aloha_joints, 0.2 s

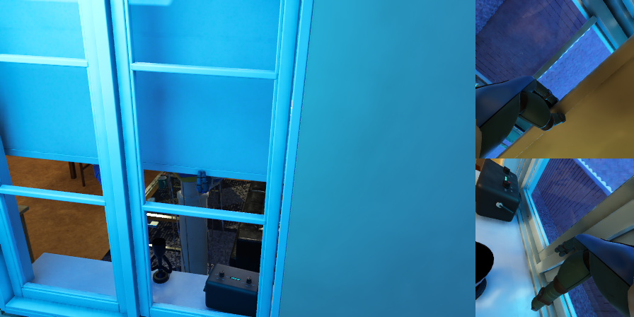R joints -50 53 10 128 37 -37 17, 287 -425 221, 0 0 -100, 100 0 0, 96, tips 15 -12 123, 21 106 124, 4 106 125. L joints 109 7 -113 116 -25 -111 -48, 432 -189 630, 35 -26 90, -72 54 43, 6, tips 15 -32 124, 21 -54 126, 5 -53 125. Torso joints 832. Camera 1534 -682 1202, -79 46 -39, 49 87 4
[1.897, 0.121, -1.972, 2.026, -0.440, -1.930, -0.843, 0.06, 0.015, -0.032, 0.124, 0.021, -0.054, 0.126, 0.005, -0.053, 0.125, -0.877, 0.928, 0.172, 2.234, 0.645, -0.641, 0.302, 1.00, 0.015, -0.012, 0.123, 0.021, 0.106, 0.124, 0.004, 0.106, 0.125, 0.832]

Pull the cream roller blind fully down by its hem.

[1.864, 0.131, -1.960, 2.025, -0.464, -1.914, -0.870, 0.10, 0.015, -0.030, 0.124, 0.020, -0.056, 0.126, 0.005, -0.056, 0.125, -0.872, 0.925, 0.167, 2.231, 0.642, -0.642, 0.302, 1.00, 0.015, -0.012, 0.123, 0.021, 0.106, 0.124, 0.004, 0.106, 0.125, 0.833]
